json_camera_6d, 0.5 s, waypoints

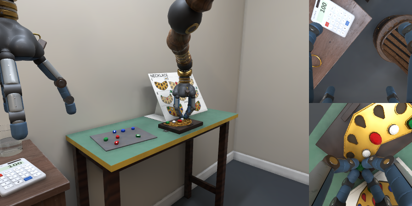R 162 68 1091, 1 98 20, -70 -14 70, 15, tips 0 -18 178, 17 0 178, 0 17 178, -17 0 178. L -281 25 393, 0 98 19, 78 -13 62, 195, tips 0 110 179, 110 0 179, 0 -110 179, -110 0 179. Camera 323, 0 -98 -20
{"right": {"position": [0.162, 0.068, 1.091], "rotation": [-0.715, 0.147, -0.683, -0.699, -0.138, 0.702], "gripper": 0.015, "thumb": [0.000, -0.018, 0.178], "index": [0.017, 0.000, 0.178], "middle": [0.000, 0.017, 0.178], "ring": [-0.017, 0.000, 0.178]}, "left": {"position": [-0.281, 0.025, 0.393], "rotation": [-0.630, -0.148, 0.762, 0.777, -0.126, 0.617], "gripper": 0.195, "thumb": [0.000, 0.110, 0.179], "index": [0.110, 0.000, 0.179], "middle": [0.000, -0.110, 0.179], "ring": [-0.110, 0.000, 0.179]}}

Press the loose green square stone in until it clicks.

{"right": {"position": [0.162, 0.060, 1.090], "rotation": [-0.715, 0.147, -0.683, -0.699, -0.138, 0.702], "gripper": 0.021, "thumb": [0.000, -0.021, 0.178], "index": [0.021, 0.000, 0.178], "middle": [0.000, 0.020, 0.178], "ring": [-0.020, 0.000, 0.178]}, "left": {"position": [-0.281, 0.025, 0.393], "rotation": [-0.630, -0.147, 0.763, 0.777, -0.126, 0.617], "gripper": 0.195, "thumb": [0.000, 0.110, 0.179], "index": [0.110, 0.000, 0.179], "middle": [0.000, -0.110, 0.179], "ring": [-0.110, 0.000, 0.179]}}
